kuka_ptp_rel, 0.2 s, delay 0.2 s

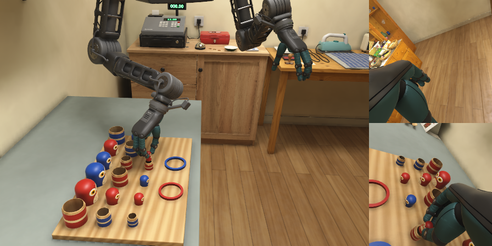R joints -10 15 -14 101 -24 -90 94, 386 -330 882, -1 1 -100, 22 -98 -1, 10, tips 15 33 124, 23 59 125, 6 59 125, -10 42 57. L joints 8 13 -22 122 0 -90 25, 490 146 1104, 0 0 -100, -100 0 0, 96, tips 15 12 123, 21 -106 124, 4 -106 125, -13 -107 122. Torso joints 570. Base. Camera 1117 -647 1405, -75 47 -47, 52 85 1

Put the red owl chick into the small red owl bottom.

R: PTP_REL {A1 0.99, A2 -0.34, A3 -0.98, A4 -1.60, A5 -1.51, A6 -1.07, A7 -0.01}
R: GRIP(0.0)
